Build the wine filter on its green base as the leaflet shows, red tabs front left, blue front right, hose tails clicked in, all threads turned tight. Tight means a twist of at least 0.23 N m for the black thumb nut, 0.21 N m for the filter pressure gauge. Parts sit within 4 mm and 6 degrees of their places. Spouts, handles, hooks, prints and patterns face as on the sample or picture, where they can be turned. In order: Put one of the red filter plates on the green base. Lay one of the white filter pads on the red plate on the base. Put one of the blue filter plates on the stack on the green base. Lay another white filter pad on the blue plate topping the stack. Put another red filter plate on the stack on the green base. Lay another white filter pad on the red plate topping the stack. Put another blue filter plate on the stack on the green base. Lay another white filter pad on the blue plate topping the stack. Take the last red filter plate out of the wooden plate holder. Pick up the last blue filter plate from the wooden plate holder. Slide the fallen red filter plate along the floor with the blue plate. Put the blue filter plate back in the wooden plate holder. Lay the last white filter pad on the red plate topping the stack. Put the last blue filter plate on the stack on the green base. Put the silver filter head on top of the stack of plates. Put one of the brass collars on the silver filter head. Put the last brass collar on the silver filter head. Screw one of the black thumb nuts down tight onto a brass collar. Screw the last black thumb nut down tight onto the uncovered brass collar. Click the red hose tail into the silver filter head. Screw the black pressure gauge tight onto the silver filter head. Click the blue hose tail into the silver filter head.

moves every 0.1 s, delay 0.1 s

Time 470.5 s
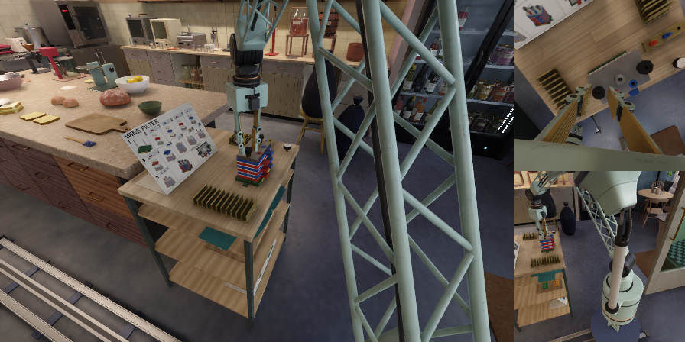C537 R492609437500600501586500551042e522466338 E484537

R500500500500462500500
R499500500500459500500
R500500500500460500500
R500500500500460499500
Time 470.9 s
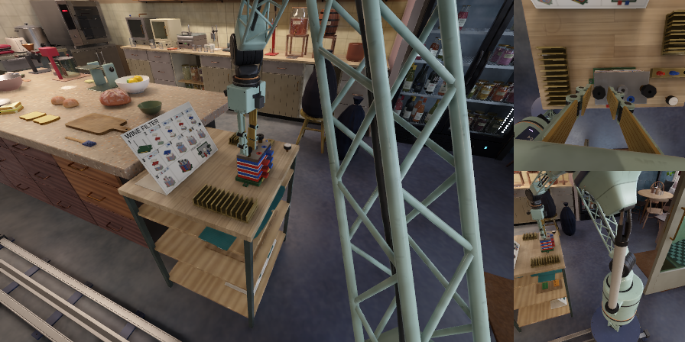C537 R492609437499600501547500588042e522466338 E484537

R500500500500460499500
R500500500500460500500
R501500500500459500500
R500500500500459500500
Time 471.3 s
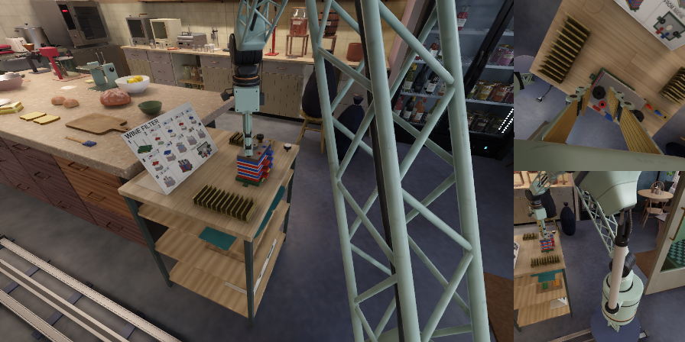C537 R492609437500600500488500599042e522466338 E484537

R499500500500460500500
R500500500500460500500
R500500500500460500500
R500500500501460500500
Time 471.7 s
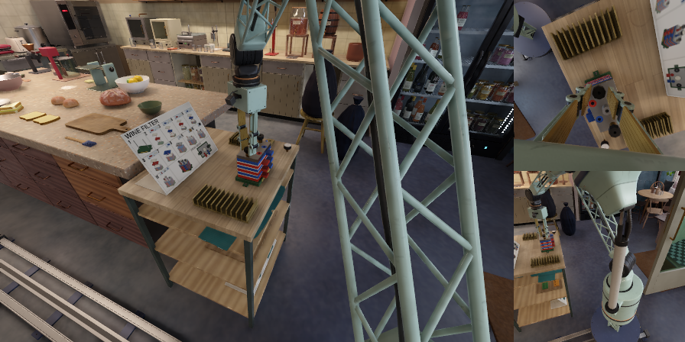C537 R492609437500600500433500574042e522466338 E484537

R500500500500460500500
R500499500500459499500
R500500501500460499500
R500500500500460500500
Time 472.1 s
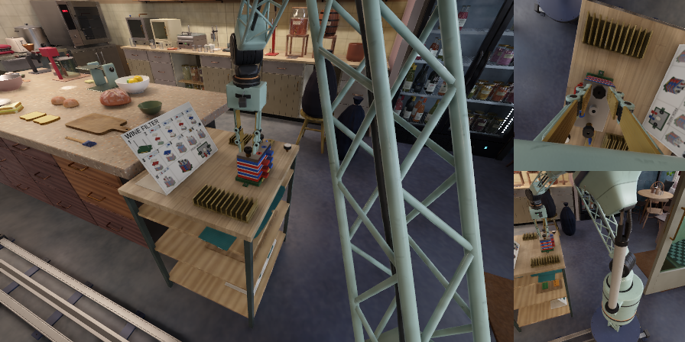C537 R492609437500600501402500521042e522466338 E484537

R500500500500460500500
R500500500500460500500
R500500500500460500500
R501500500500459500500
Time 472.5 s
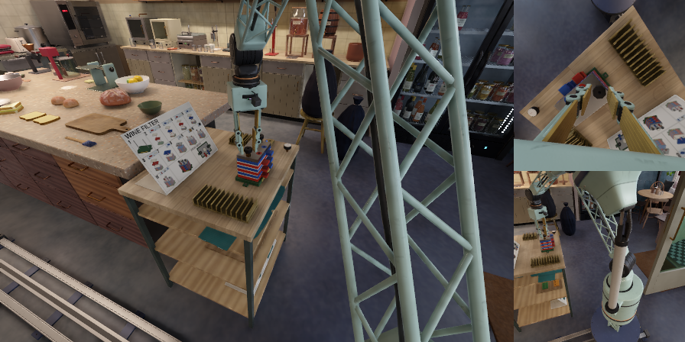C537 R492609437500600500408500462042e522466338 E484537

R500500500501459500500
R500500500501460500500
R500500500500460499500
R500501500500460499500
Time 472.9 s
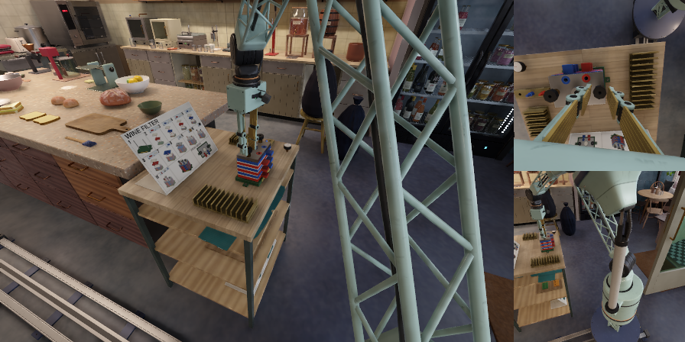C537 R492609437499600501447500415042e522466338 E484537

R499500500500460500500
R500499500500460500500
R500500500500460500500
R500501500500460500500
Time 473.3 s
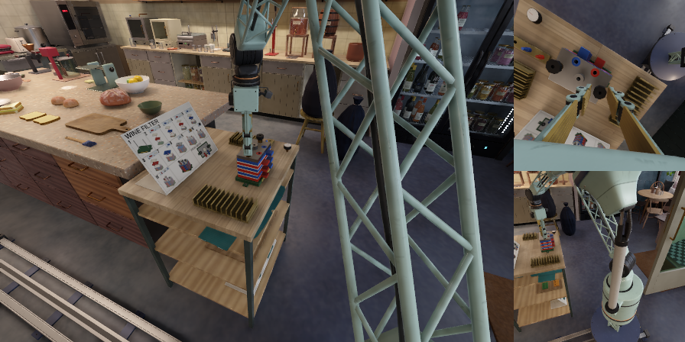C537 R492609437500600501505501400042e522466338 E484537

R500500500500460500500
R500500500501459500500
R500500500501459500500
R500500500500460499500
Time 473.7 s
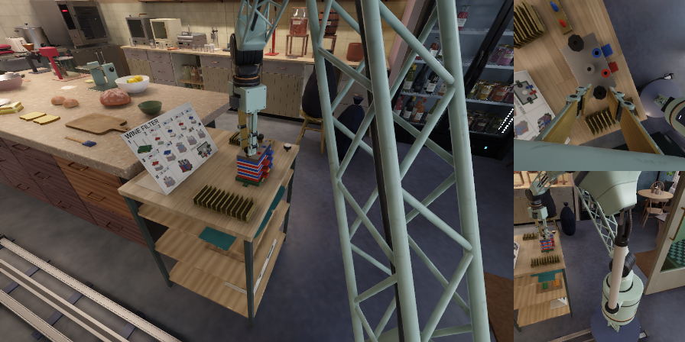C537 R492609437499600501562501422042e522466338 E484537

R500500500500460499500
R500500500500460500483
R501499500500465500500
R500500500500472500500
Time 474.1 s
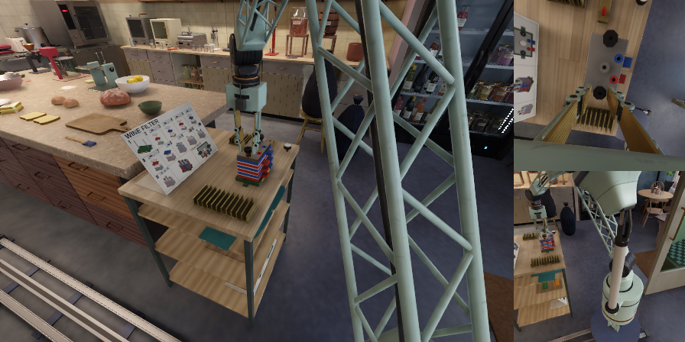C537 R492609437500600501596500472042e522466338 E484537

R500500500500483500500
R500500500500493500500
hold
hold
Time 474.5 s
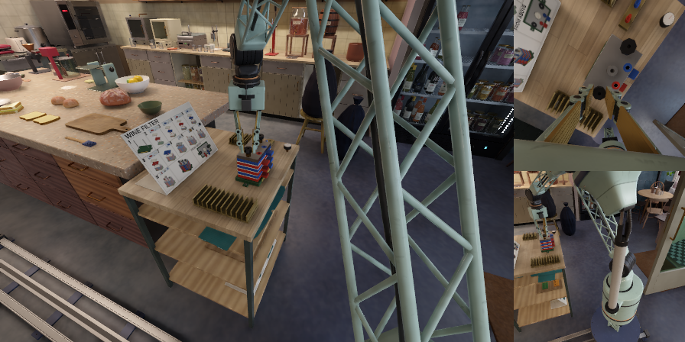C537 R492609437500600501600500500031e522466338 E484537

R500500500500510500500
R500500500500520500500
R500500500500530500500
R500500500500537500500
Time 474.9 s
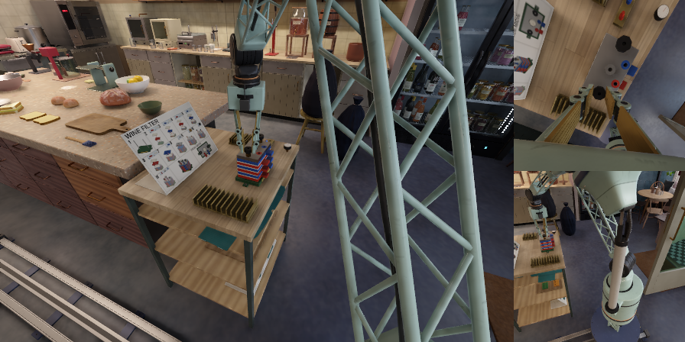C537 R492609437500600501599500485031e522466338 E484537

R500500500500540500500
R499500500500540500500
R499500500500540501500
R499500500500541501500
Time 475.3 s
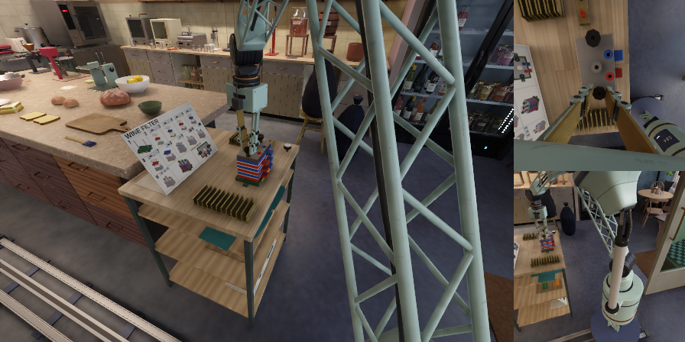C537 R493609437500600501574500433031e521466338 E484537

R499500500500541501500
R499500500500540501500
R499500500500540501500
R499500501500540501500
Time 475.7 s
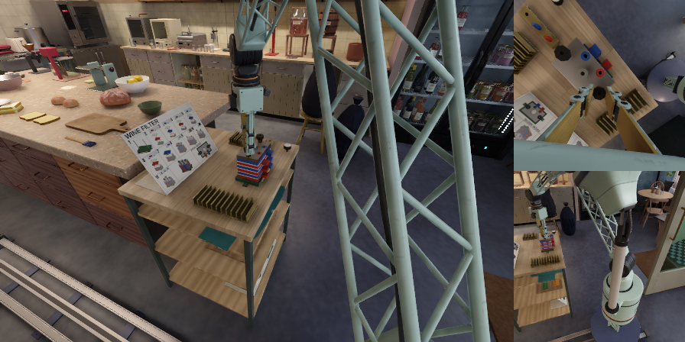C537 R493609437500600500522500402031e521466338 E484537

R499500501500540501500
R499500501500541501500
R499500501501540501500
R499500501501540501500
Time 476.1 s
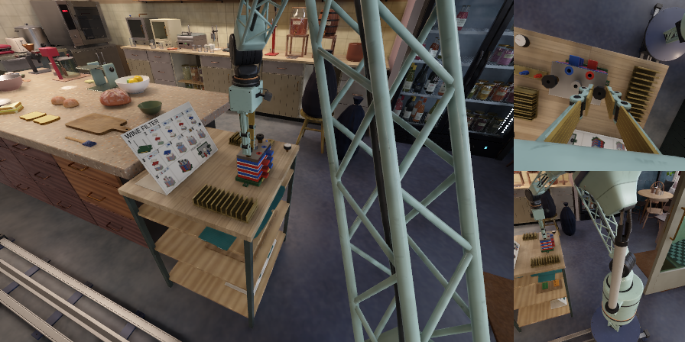C537 R493609436501600500462500408031e521466338 E484537

R499500502501541501500
R499500502501541501500
R499500502501540501500
R499500502501540501500
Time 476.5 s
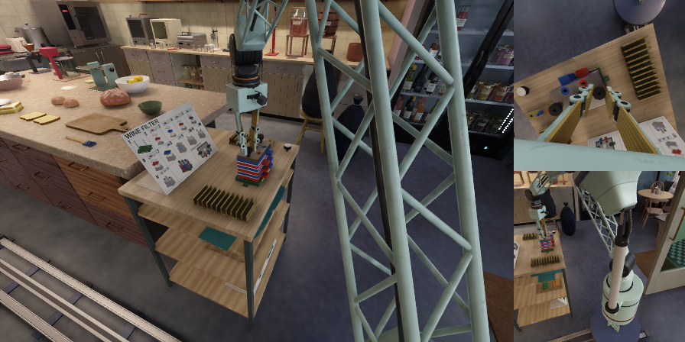C537 R493609436500600500415500447031e521466338 E484537

R499500502501540501500
R499500502501541501500
R500500502501541501500
R500500502501540501500
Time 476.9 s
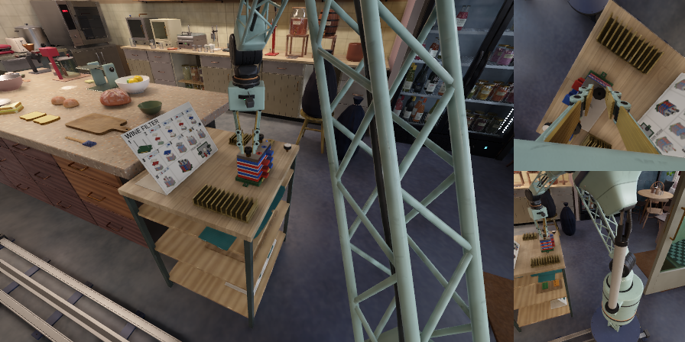C537 R492609436500600500400500505031e521466338 E484537

R500500502501540501500
R500500502501540501500
R500500502501540501500
R501500502501541501500
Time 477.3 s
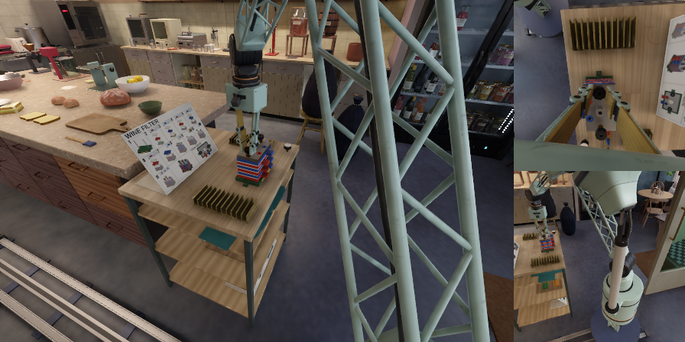C537 R492609436500600500421500562031e521466338 E484537

R501500502501541501500
R501500502501540500500
R501500501501540500500
R501500501501541501500
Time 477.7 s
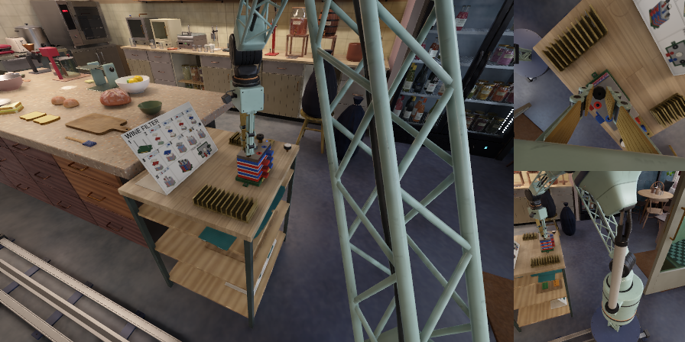C537 R492609436500600500471500596031e521466338 E484537

R501500501501541500500
R501500501501540500500
R501500501501540500500
R501500501501541500500
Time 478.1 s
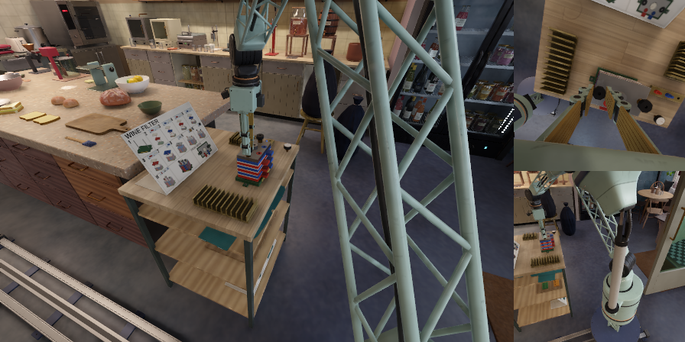C537 R492609437500600500532500595031e521466338 E484537

R501500500501541500500
R501500500501537500511
R501500500501530500500
R501500500501517500500
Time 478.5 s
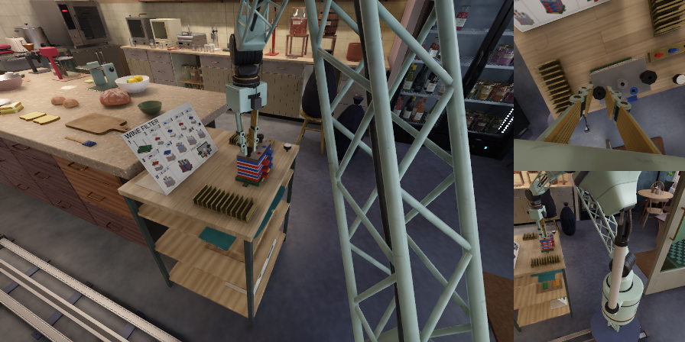C537 R492609437500600500580500560031e521466338 E484537

R500499500501498500500
R500500500500480500500
R500500500500468500500
R500500500500462500500
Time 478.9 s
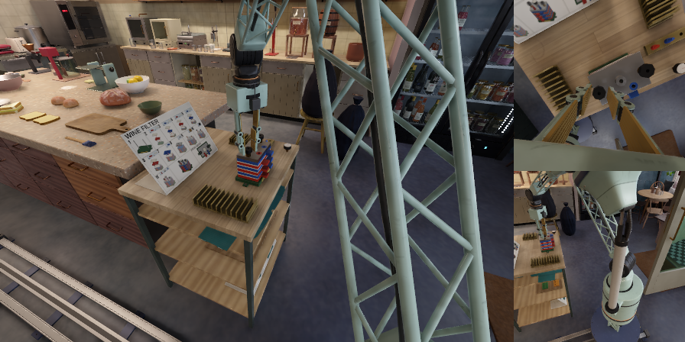C537 R492609437500600501581500559042e522466338 E484537

R500500499500459499500
R500501500500459499500
R500500500500460500500
R500499500500460500500
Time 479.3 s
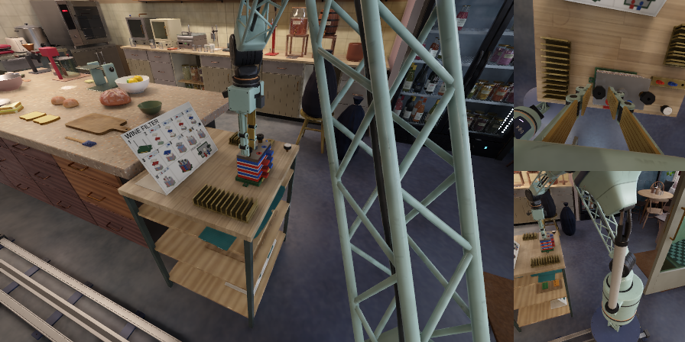C537 R492609437500600500533500594042e522466338 E484537

R500500500500460500500
R500500500500460500500
R500500500500459500500
R500500500500460500500
